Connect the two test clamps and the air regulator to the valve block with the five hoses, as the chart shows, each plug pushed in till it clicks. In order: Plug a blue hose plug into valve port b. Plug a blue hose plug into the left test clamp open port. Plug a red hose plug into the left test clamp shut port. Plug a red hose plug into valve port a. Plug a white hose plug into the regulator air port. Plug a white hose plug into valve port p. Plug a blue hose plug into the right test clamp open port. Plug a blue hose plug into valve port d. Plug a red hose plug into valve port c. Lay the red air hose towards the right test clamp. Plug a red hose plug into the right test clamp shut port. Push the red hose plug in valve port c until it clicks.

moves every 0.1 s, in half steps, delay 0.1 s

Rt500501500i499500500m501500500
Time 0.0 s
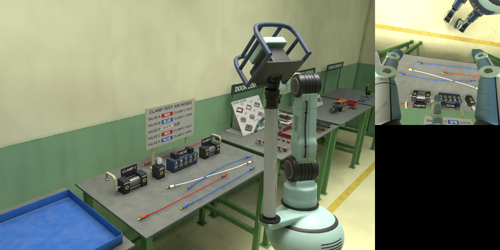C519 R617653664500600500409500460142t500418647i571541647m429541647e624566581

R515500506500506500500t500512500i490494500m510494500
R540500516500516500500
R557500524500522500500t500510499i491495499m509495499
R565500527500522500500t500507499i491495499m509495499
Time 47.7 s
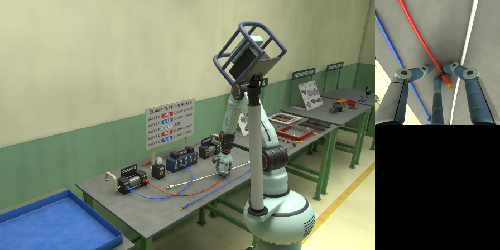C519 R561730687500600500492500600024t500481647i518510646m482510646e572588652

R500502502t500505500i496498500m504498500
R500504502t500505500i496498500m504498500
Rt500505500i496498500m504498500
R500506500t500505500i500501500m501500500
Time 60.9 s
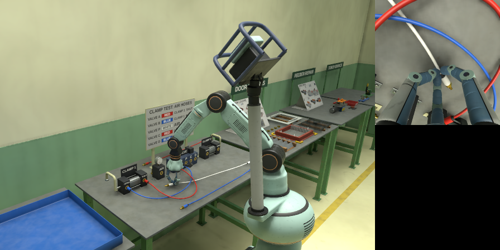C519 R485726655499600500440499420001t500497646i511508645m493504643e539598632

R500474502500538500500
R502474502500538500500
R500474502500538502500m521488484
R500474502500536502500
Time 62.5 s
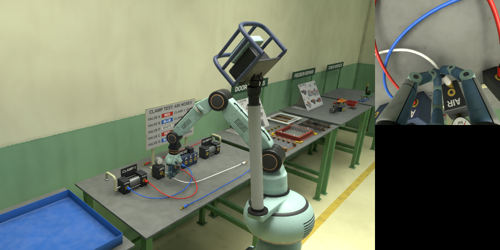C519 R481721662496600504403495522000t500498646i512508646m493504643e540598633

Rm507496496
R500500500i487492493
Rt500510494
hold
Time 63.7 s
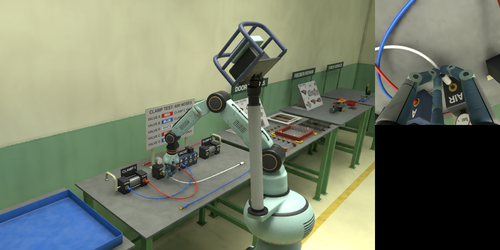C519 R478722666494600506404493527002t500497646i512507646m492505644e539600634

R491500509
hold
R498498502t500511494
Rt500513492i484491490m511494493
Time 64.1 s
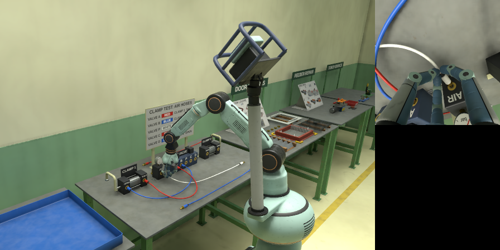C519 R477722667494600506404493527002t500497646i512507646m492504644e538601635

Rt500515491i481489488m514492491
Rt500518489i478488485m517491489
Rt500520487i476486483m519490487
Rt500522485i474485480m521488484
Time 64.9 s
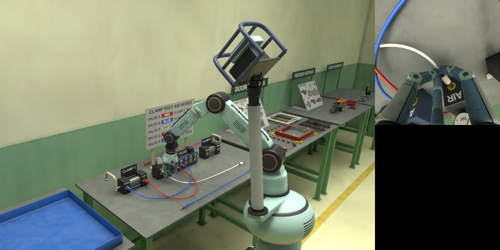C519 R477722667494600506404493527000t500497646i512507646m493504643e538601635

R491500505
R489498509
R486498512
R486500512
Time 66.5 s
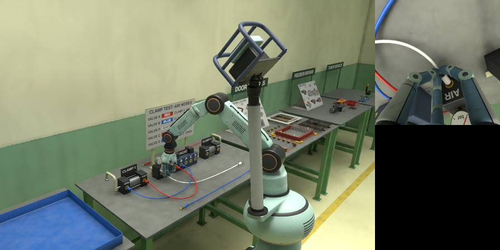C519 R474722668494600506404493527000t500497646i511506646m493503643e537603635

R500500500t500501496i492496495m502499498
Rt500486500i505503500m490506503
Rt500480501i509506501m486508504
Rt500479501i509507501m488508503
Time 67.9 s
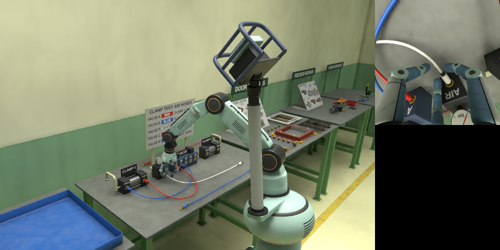C519 R476719668494600506405493529033t500475646i521513646m479512646e540599634

R576458535498532498500
R590470547496536497500
R594486551498536498500
R598496554498536498500
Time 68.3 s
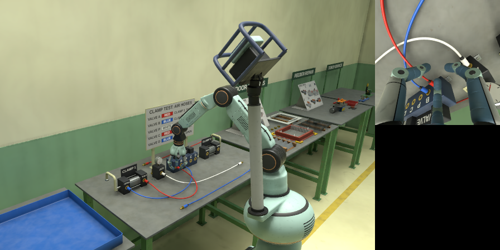C519 R493711676496600506414494551033t500475646i521513646m479512646e551590636

R597500556498536498500
R596502554498536498500
R596502554498536498500
R596504554498534500500
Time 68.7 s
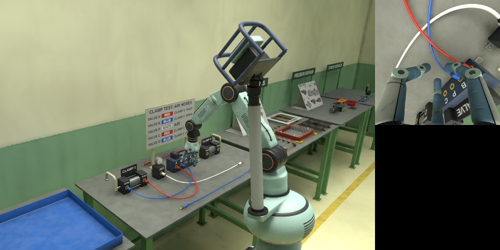C519 R515711688499600505432495573033t500475646i521513646m479512646e560587641

R597504556498536500500
R596502554498536498500
R598504554498536498500
R596504554500534498500
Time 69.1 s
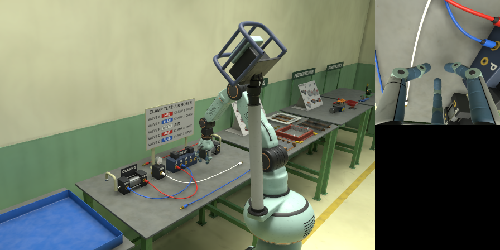C519 R536711700500600503454497589033t500475646i521513646m479512646e569586647

R597504556500536500500
R596502554498536500500
R596502554498536500500
R594504553500536498500
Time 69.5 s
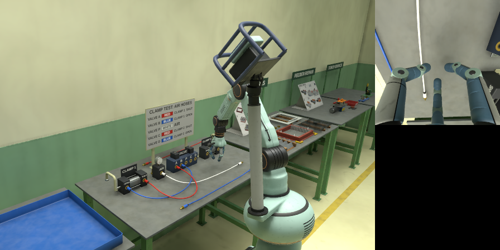C519 R557712712500600502480498598033t500475646i521513646m479512646e577588654

R596506554498536498500
R592510553498534500500
R590514551500534500500
R577516543500536500500
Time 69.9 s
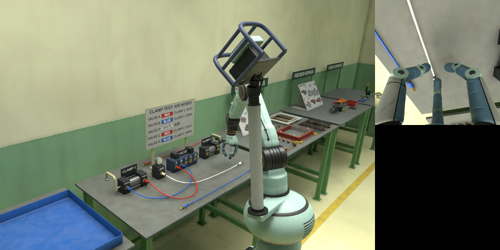C519 R578714724500600500507500600033t500475646i521513646m479512646e585592662

R556516532500534500500
R530510516500520500500
R509504505
hold
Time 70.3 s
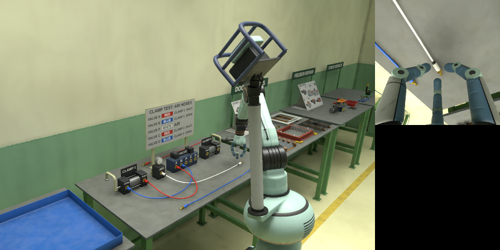C519 R588717730500600500526500596033t500475646i521513646m479512646e589595666

hold
R502518486500502500500
R506538475
R506548475500502500500
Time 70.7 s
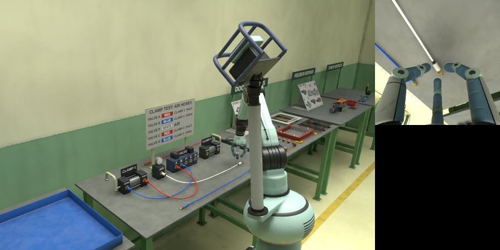C519 R589719728500600500527500596033t500475646i521513646m479512646e589596666

R502552482
R501544490
R501530496
R500514500
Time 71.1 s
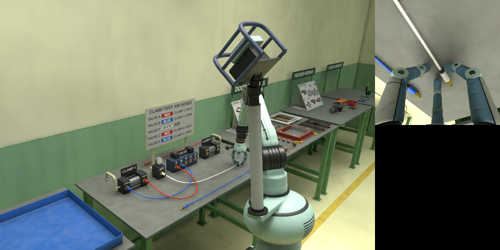C519 R589729725500600500528500596033t500475646i521513646m479512646e588600670

R500504500
R500504500
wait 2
R502498500i501500501
R502494500m499500501
hold
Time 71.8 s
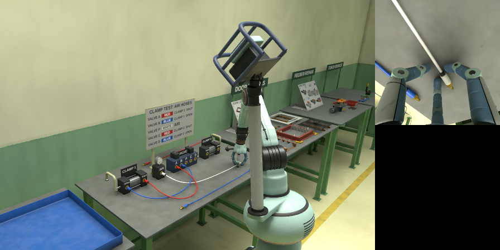C519 R590730725500600500528500596033t500476646i522513647m479512646e589600670

Rt500504500i495497499m504498500
R500502502i495497499
R500504502t500504500i495497499m505497499
R500504500t500504500i496498500m505497500
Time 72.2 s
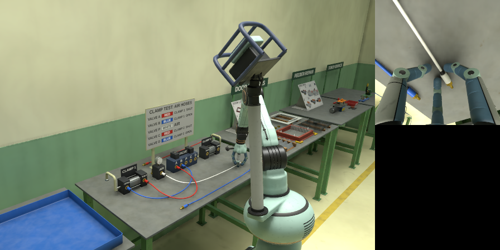C519 R590730725500600500528500596026t500479646i518510646m482511647e589600670

Rt500504500i496498500
R500502500t500504500i496498500m504498500
R500504500t500504500i496498500m504498500
Rt500504500i498499500m504498500
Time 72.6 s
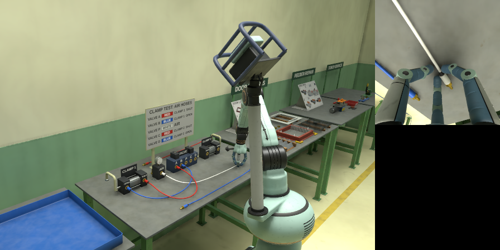C519 R590730725500600500528500596017t500484646i514508647m486508647e589600670

Rt500504500i501500500m500501500
R498506500t500504501
Rt500504501m499501500
R500506500t500505500
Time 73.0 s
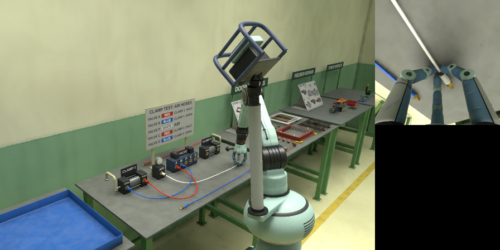C519 R590730725500600500528500596014t500489647i515508646m486508646e588600670

Rt500505500
Rt500505500
Rt500505500
R500506500t500505500
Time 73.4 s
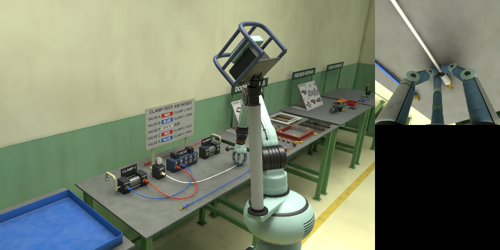C519 R590730725500600500528500596011t500494647i515509647m486508647e589600670

R500504502t500503499i499499499m501499499
R500490502502496500500t500509495i487492494m512493494
R498474500502488498500t500517489i477486486m523487486
R487456494500478498500t500522484i471482479m527485480
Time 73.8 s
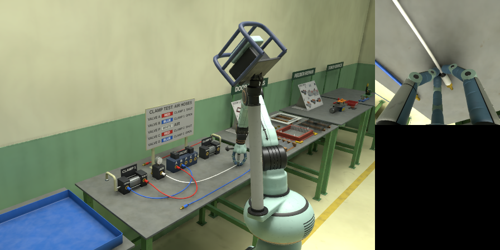C519 R589728725500600500525500597004t500497646i513509646m490505644e588598668

R474446486500468498500m523487482
R458448482500464500500t500519487i476485483m519489486
R447456477500464500500t500515490i481488488m514492491
R441470476502462498500
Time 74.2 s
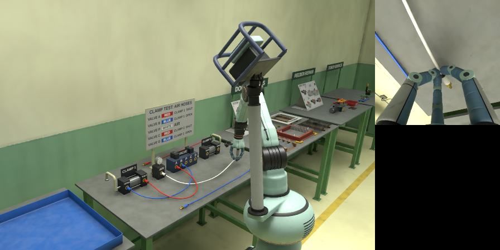C519 R582718722500600501502499600001t500498646i512508646m493504643e585591660

R437480473502462500500
R433488471500464500500t500510494i488492493m508496496
R433494471500464500500
R431498472500464500500
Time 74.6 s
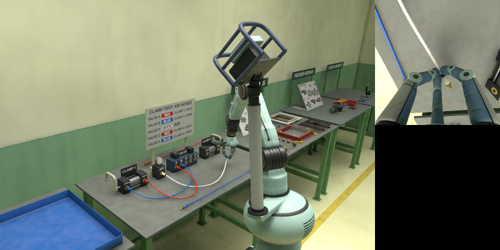C519 R568714716501600503473498596002t500497646i512508646m492504644e579588655

R433500471500464500500
R433502471500464500500
R433500471502464500500
R433500471502464502500
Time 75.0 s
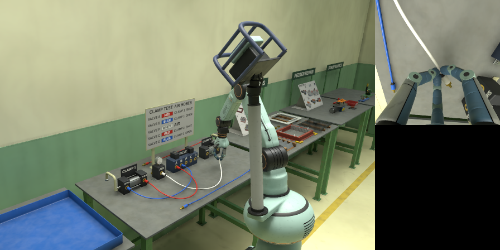C519 R553714709501600503447497585002t500497646i512508646m492504644e573587651

R433500471500464502500
R431500472500462500500
R431502472502464500500
R431508470502464502500
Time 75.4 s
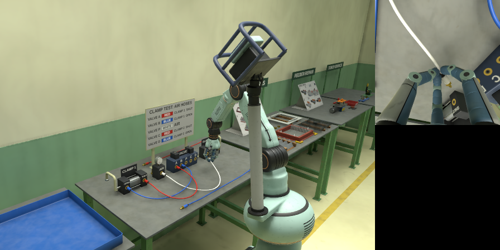C519 R538714703499600504426497567002t500497646i512508646m492504644e567587648

R433512471500464502500t500511494i487491493m509495495
R434520479500464502500t500512493i487491492m510495494
R437526487502462502500i486490492
R451528503502464502500i485490491m511494493
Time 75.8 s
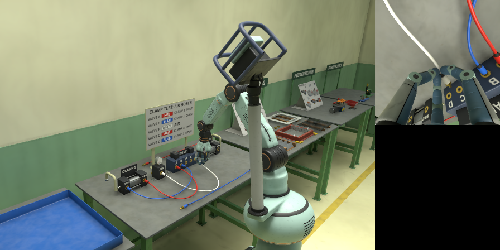C519 R524717697497600505410496544002t500497646i512508646m492504644e560591647

R465522519502466502500t500513492
R482512516500480500500t500514492m512494493
R495504505500494500500i484489490
R500500500t500514491m513493492
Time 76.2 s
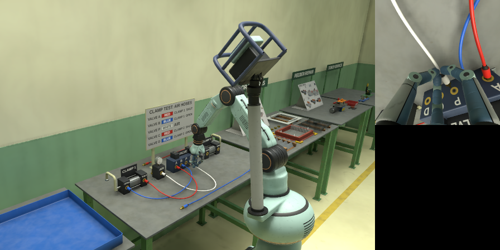C519 R517721700496600504403495525002t500497646i512509646m492504644e557595650

Rt500515491i483488489
Rm514493491
hold
hold
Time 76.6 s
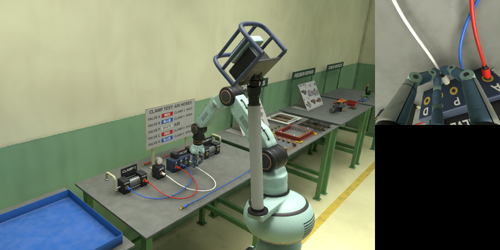C519 R517721700496600505403495525002t500497646i512509646m492504644e557595650

hold
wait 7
Rt500516490i482488488m514492491
hold
Ri481487488m515492490
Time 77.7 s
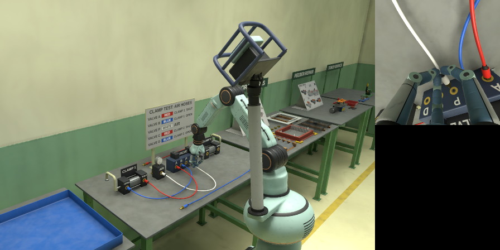C519 R517721700496600505403495525001t500497646i512509646m492504644e557595650

Rt500517489i481487487
Ri480487487m516491489
Rt500518489i480486486
Rt500518488m517491488
Ri479486485
hold
Rt500519488m518490488
Rt500519487i478485484m518490487
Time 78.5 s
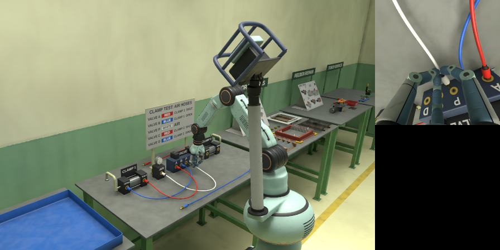C519 R517721700496600505403495525001t500497646i511508646m493504643e557595650

hold
Rt500520487
R493500505502498502500
R486500510503494505500i477485484m519490487
R486500510
R491500509t500520486i477485483m519489486
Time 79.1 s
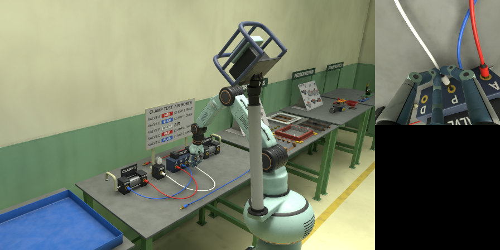C519 R515721701494600506403493522001t500497646i511508646m493504643e557596650

R493502507t500521486i476484483
R495504507i476484482m520489485
R495502507
R493500509t500522485i475484481m521489484
